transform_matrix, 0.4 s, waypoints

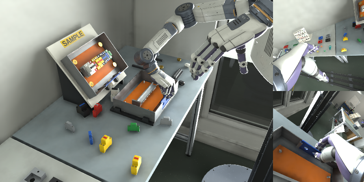R 445 -162 70, -6 4 -100, -88 47 7, 2, tips 16 39 124, 24 56 125, 7 55 125, -10 43 56, -22 42 51. L 414 334 514, 0 0 -100, -100 0 0, 96, tips 15 12 123, 21 -106 124, 4 -106 125, -13 -107 122, -28 -104 102. Base. Camera 624 859 837, -3 -81 -59, -100 3 0
right matrix: -0.473 -0.879 -0.064 0.445 -0.881 0.472 0.037 -0.162 -0.002 0.074 -0.997 0.070; gripper: 0.002; thumb: 0.016 0.039 0.124; index: 0.024 0.056 0.125; middle: 0.007 0.055 0.125; ring: -0.010 0.043 0.056; little: -0.022 0.042 0.051
left matrix: 0.001 -1.000 0.000 0.414 -1.000 -0.001 -0.001 0.334 0.001 0.000 -1.000 0.514; gripper: 0.096; thumb: 0.015 0.012 0.123; index: 0.021 -0.106 0.124; middle: 0.004 -0.106 0.125; ring: -0.013 -0.107 0.122; little: -0.028 -0.104 0.102
base: 0.000 0.000 0.000

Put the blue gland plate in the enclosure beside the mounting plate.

right matrix: -0.473 -0.879 -0.058 0.445 -0.881 0.473 0.027 -0.167 0.004 0.064 -0.998 0.083; gripper: 0.033; thumb: 0.016 0.022 0.124; index: 0.024 0.071 0.125; middle: 0.007 0.071 0.125; ring: -0.010 0.041 0.062; little: -0.021 0.040 0.055
left matrix: 0.001 -1.000 0.000 0.414 -1.000 -0.001 0.000 0.333 0.000 0.000 -1.000 0.514
